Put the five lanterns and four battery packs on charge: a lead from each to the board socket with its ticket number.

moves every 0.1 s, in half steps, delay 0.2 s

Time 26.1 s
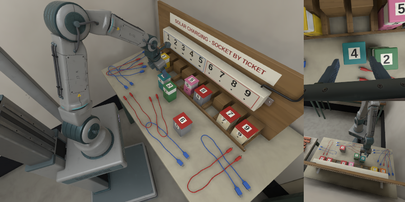C554 R498663417522596515555500417067e435553360

hold
hold
hold
R500502500
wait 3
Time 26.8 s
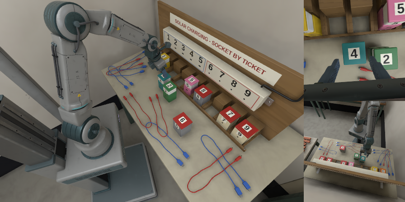C554 R498663417522596515555500416067e435553360

R503514502
R508528505
R512544507500498500500
R512550507
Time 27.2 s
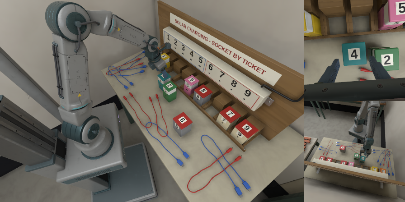C554 R499665418522596515555500416067e436553361

R510546506
R510536506
R505520503
R502510501501500498483
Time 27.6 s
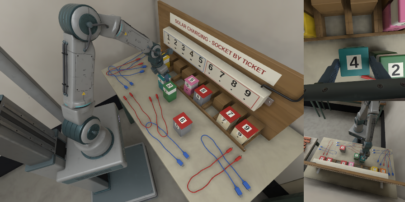C554 R501675419522596515555500417067e440558367

hold
hold
hold
R500498500
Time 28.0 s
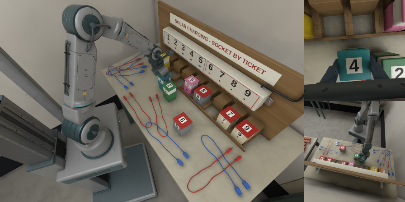C554 R502677420523596515555500417061e442559368

R500484500
R500462500
R500430500e473476471
R498406499e467470463
R498390499
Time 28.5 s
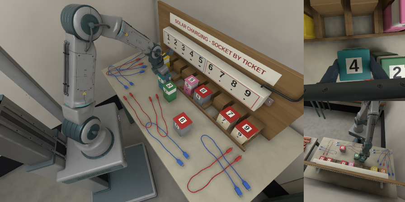C554 R502674420522596515555500417062e440558367

R501382498
R508382491
R519390481
R544418457
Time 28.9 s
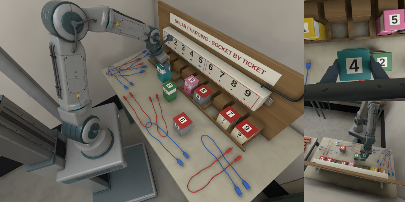C554 R502652419522596515555500417062e434551357

R568450437
R582478422
R585494419500502500500
R586498417
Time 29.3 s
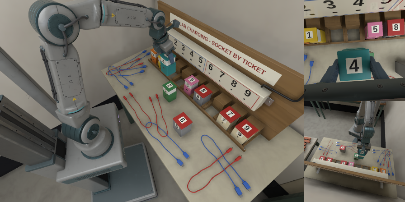C554 R510634411522596515555500417062e434548349

R586500417500500500500
R584500416
R583498417
R583498417
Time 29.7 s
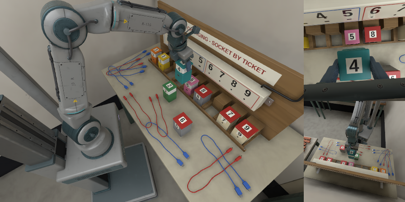C554 R526633395522596515555500416062e441549346

R585500419e551522501
R582512419
R574530428
R551560449
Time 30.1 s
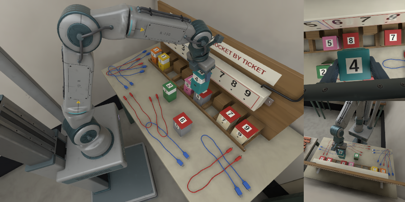C554 R546634375522596515555500417062e451552345

R527588472
R509604489
R504604500
R514586511
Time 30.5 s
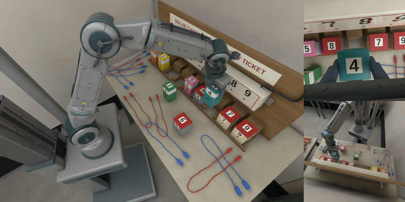C554 R558646364522596515555500417062e463558346

R528562523
R536532525
R531512522
R518498513
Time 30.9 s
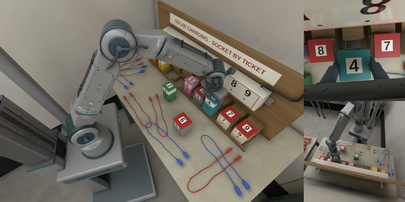C554 R562665366522596515555500417062e472565349

hold
hold
hold
R499510497
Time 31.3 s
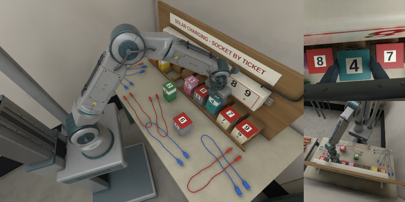C554 R566667369522596515555500417062e475569351

R499522497
R501536498
R500538500
R497532501e511514512
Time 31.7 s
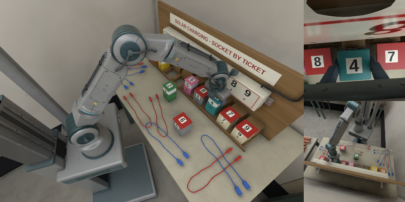C554 R566670368522596515555500416062e476570351

R500522500e507510511
Re504506505
hold
R498500499
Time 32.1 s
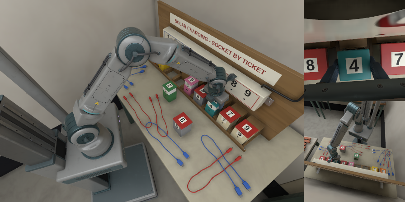C554 R566677369523596515555500417062e479573353

hold
R498502499500502500512
hold
hold
R500500500
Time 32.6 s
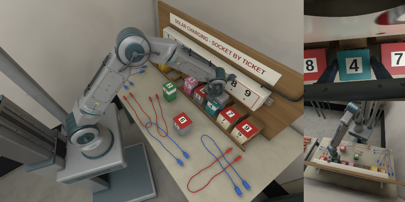C554 R566677368523596514555500416070e479573353

R500496500
R495482497
R487464494
R467444500
R442434513499498502504
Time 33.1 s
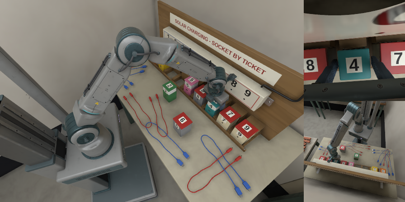C554 R566676368523596514554500416074e478572352

R416440532
R396454548500500500500
R385468558
R382478560
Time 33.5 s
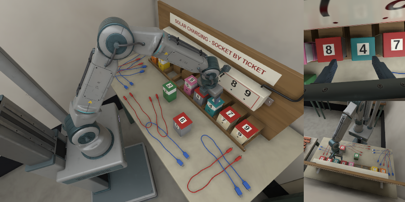C554 R557665370523596514555500416078e466562351

R384492560
R384506560
R388518557
R396522553
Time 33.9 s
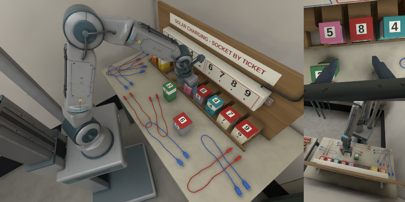C554 R530658384523596515555500416078e447553351

R422518538
R451512526
R478506512
hold
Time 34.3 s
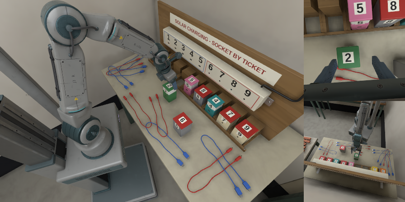C554 R508662395523596515555500416078e437550352

hold
hold
hold
R503512502
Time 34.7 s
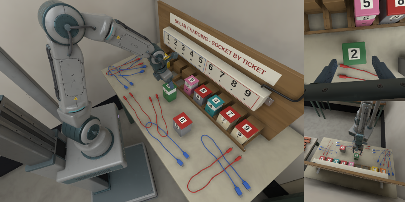C554 R506663397522596515555500416078e436550352

R507528504
R512544507
R512550507
R510546506
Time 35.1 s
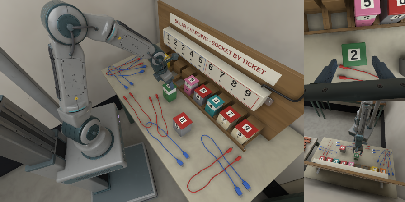C554 R506666397522596515555500416078e437551354

R508536505
R505520503
R503510502
hold
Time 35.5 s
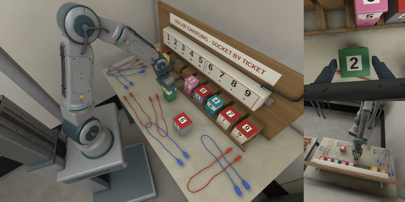C554 R508675399522596515555500416078e443555360

hold
R498500499500500500472
hold
hold
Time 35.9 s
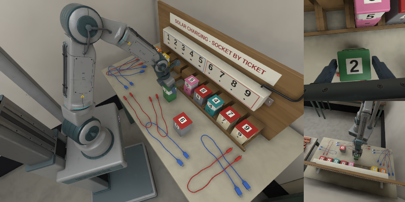C554 R509677399522596515555500416078e444555360

hold
R500496500
R500480500e487494499
R502462504e478488493
R513446527e479492499
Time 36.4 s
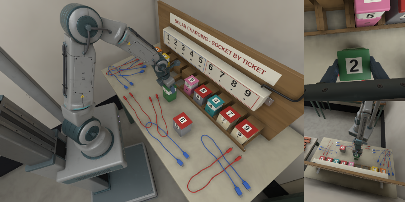C554 R509677399522596515555500416062e444555360

R528444553
R540464579
R547488594
R555500589
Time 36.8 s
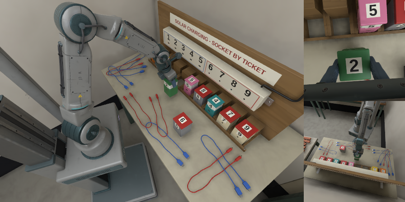C554 R512667405522596515555500416062e441554361

R557502571
R550500548
R537500531
R520500513
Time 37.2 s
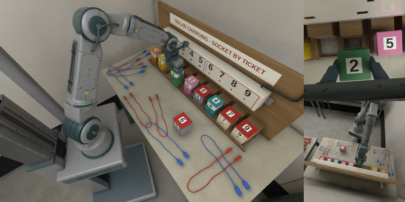C554 R523666422522597514555500416062e447563372

hold
R501496498
R500496500
R500500500
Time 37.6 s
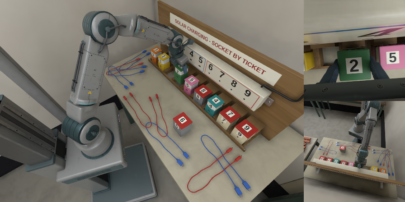C554 R528667427522596515555500416062e451567375

R500510500
R500520500
R501532498
R499538497
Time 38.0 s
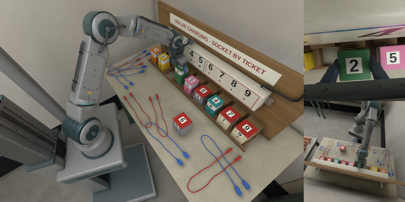C554 R528668427522596515555500416062e451568376

R498534499
R499522502
R498508499
hold
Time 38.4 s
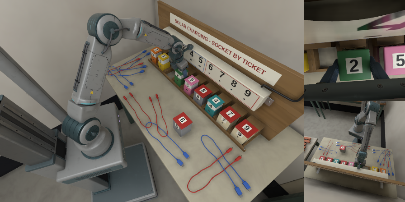C554 R528675427522596515555500416062e453570378

hold
hold
R500500500500500500512
hold
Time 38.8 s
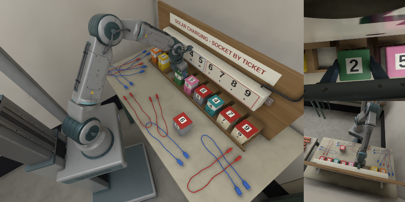C554 R528677427522596515555500416062e454571378

hold
R500500500
R500498500
R497486498
R491470492
